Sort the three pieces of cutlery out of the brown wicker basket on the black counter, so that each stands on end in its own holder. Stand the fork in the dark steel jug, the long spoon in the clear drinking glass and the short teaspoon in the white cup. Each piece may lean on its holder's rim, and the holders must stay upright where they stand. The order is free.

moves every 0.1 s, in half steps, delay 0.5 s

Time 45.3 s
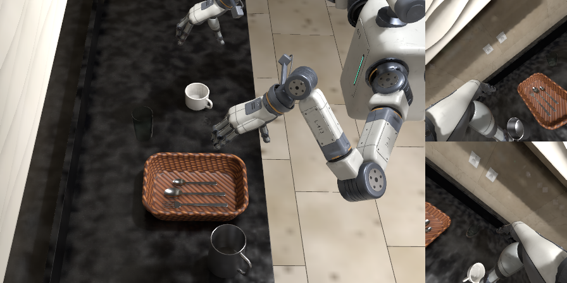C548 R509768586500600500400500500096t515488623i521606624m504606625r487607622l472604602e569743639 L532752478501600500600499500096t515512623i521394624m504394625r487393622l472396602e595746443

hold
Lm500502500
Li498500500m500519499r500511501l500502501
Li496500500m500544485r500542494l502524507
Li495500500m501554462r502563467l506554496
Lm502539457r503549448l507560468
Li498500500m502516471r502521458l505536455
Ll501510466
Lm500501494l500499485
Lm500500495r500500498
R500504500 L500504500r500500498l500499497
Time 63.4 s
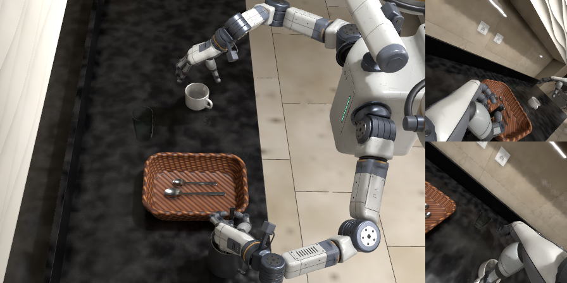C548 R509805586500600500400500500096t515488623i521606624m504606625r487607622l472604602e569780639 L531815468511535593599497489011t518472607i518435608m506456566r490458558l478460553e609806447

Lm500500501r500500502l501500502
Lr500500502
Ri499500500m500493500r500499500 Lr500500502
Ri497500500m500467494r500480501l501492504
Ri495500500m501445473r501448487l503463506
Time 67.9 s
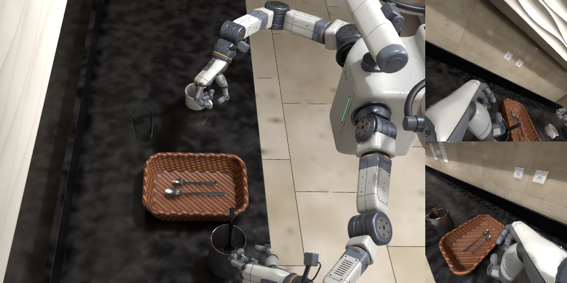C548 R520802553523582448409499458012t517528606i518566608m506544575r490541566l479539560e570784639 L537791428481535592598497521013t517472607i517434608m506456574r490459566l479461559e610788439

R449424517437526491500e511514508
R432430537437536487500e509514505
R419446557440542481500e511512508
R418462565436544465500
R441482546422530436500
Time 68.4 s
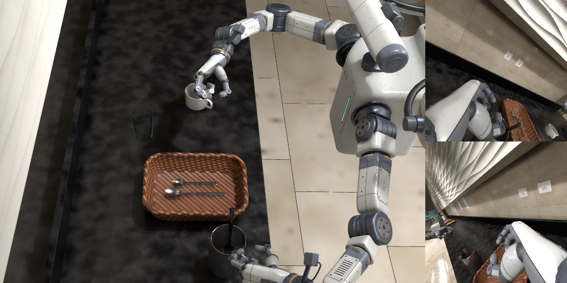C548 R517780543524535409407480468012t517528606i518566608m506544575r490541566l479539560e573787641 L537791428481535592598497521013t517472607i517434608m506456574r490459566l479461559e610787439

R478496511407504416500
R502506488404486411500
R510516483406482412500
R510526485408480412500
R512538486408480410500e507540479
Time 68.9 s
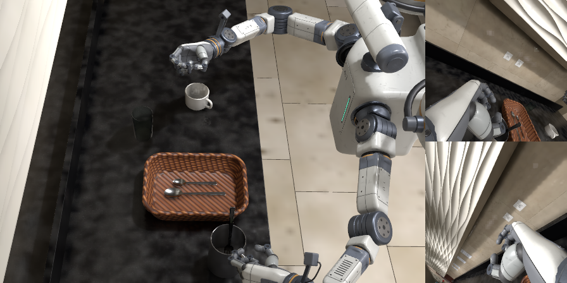C548 R497765556490474404401503510012t517528606i518566608m506544575r490541566l479539560e575792642 L537791428481535592598497521013t517472607i517434608m506456574r490459566l479461559e610788439

R514548484412482409500e509536481
R519558481414482409500e511538479
R524566477416484407500e513540478
R530570474419486405500e515538478
R526578473423492402500e511532477
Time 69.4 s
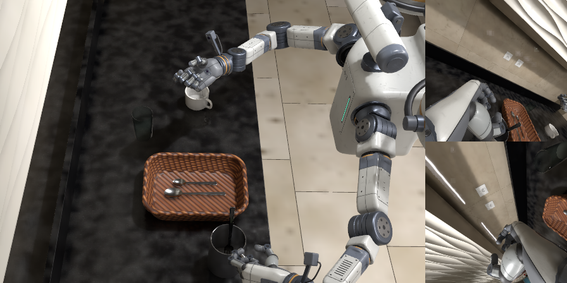C548 R497769554454427450436567461012t517528606i518566608m506544575r490541566l479539560e576804636 L537791428481535592598497521013t517472607i517434608m506456574r490459566l479461559e610787439

R503588482438502400500
R472590496461512405500
R458584508480516416500
R464574513489516424500
R480562511490516426500e462464482
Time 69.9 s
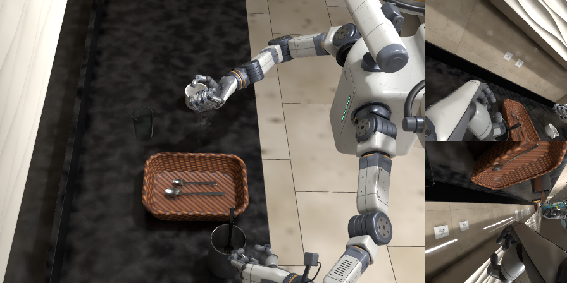C548 R502789549406468488498542409012t517528606i518566608m506544575r490541566l479539560e580814630 L537791428481535592598497521013t517472607i517434608m506456574r490459566l479461559e610787439

R495548507492514430500e464464483
R507538505491512434500e468466481
R516528500493510438500e472466484
R523516497494510441500e472464482
R527506496494508445500e476468482
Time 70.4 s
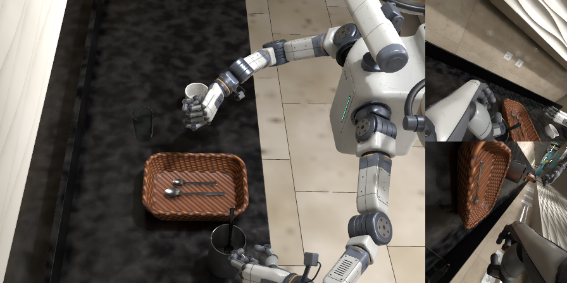C548 R495811551407536501506518402012t517528606i518566608m506544575r490541566l479539560e573811625 L537791428481535592598497521013t517472607i517434608m506456574r490459566l479461559e610787439

R531498496493506450500e480472485
R531490496494504455500e484474486
R531486496496502459500e484472486
R529482496497502463500e486472488
R527480496497502467500e490480488
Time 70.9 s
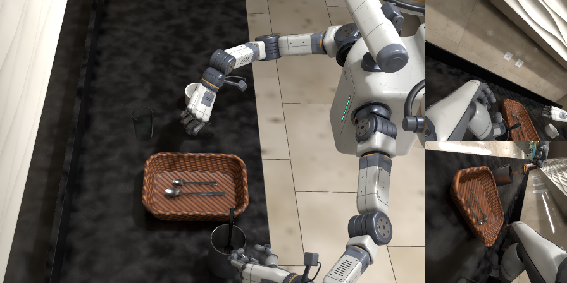C548 R501821552448585505502507400012t517528606i518566608m506544575r490541566l479539560e564800619 L537791428481535592598497521013t517472607i517434608m506456574r490459566l479461559e610788439

R525480496498500473500e491482491
R523482497497500477500e493482495
R518484499499500480500
R512486498498500484500
R508488499497500490500
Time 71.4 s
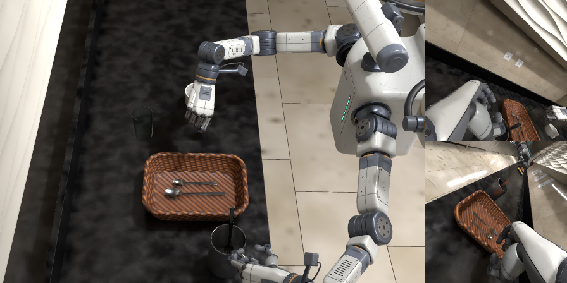C548 R510818551482598502500502400012t517528606i518566608m506544575r490541566l479539560e560793616 L537791428481535592598497521013t517472607i517434608m506456574r490459566l479461559e610788439

R506494501499500494500
R504498501
hold
hold
R504514472
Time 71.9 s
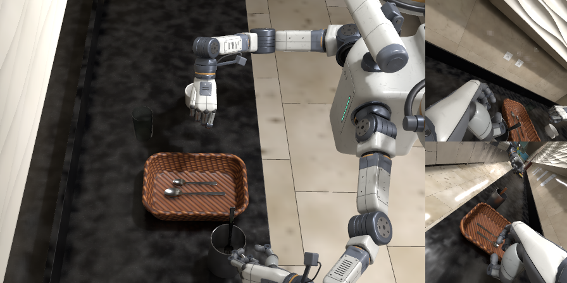C548 R515814550499600500501500400012t517528606i518566608m506544575r490541566l479539560e558790614 L537791428481535592598497521013t517472607i517434608m506456574r490459566l479461559e610788439

R510532443
R518552418
R520564406
R522578406
R518584418
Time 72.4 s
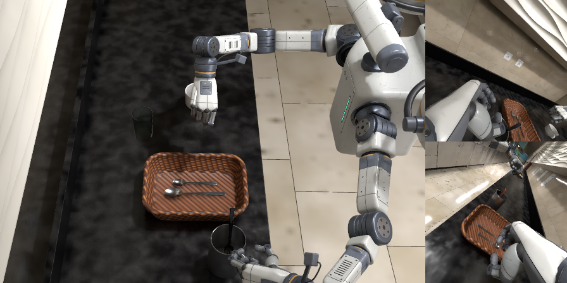C548 R516814548500600500501500400012t517528606i518566608m506544575r490541566l479539560e558790613 L537791428481535592598497521013t517472607i517434608m506456574r490459566l479461559e610788439

R512578443
R506560471
R501536490
Re500500502
hold
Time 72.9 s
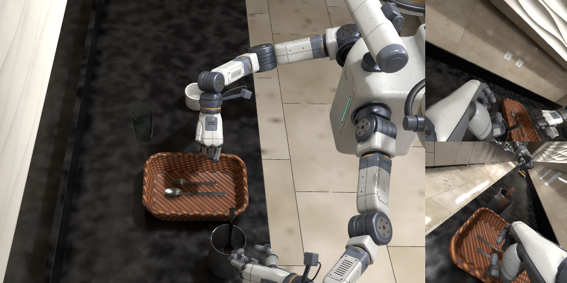C548 R521833525501600500501500400012t517528606i518566608m506544575r490541566l479539560e559798598 L537791428481535592598497521013t517472607i517434608m506456574r490459566l479461559e610788439

R500498500
R500502500
R493520503
R489540506
R491550505
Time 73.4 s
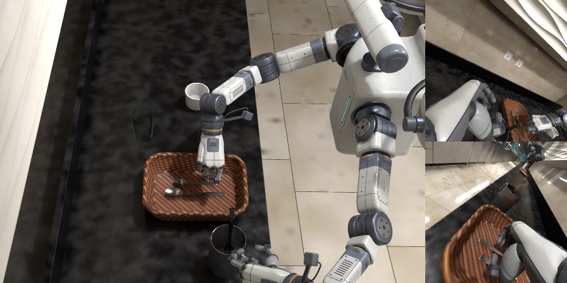C548 R522841521500600500501500400012t517528606i518566608m506544575r490541566l479539560e560801595 L537791428481535592598497521013t517472607i517434608m506456574r490459566l479461559e610788439

R496550501
R498544500
R500532500
R500522500
R500514500
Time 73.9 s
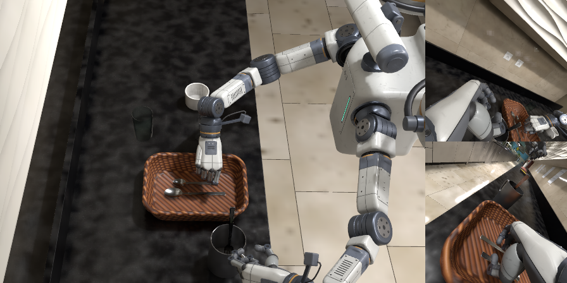C548 R520848522500600500501500400012t517528606i518566608m506544575r490541566l479539560e561803594 L537791428481535592598497521013t517472607i517434608m506456574r490459566l479461559e610788439

R500508500
hold
hold
hold
R500502500500502502500
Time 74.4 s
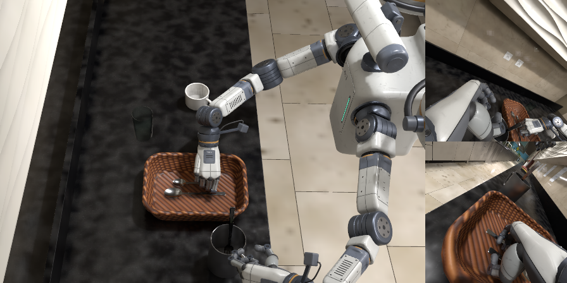C548 R520856522500600500501500400012t517528606i518566608m506544575r490541566l479539560e563806592 L537791428481535592598497521013t517472607i517434608m506456574r490459566l479461559e610788439

R500504500
R500508500500502500500
R500512500
R500500500
R500498502i499501502
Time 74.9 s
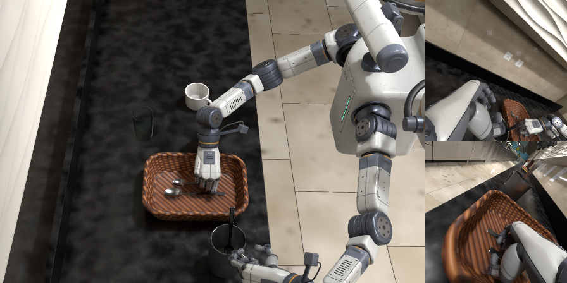C548 R520857522500600500501500400012t517528606i518566608m506544575r490541566l479539560e563806592 L537791428481535592598497521013t517472607i517434608m506456574r490459566l479461559e610788439

hold
hold
hold
hold
R500504500
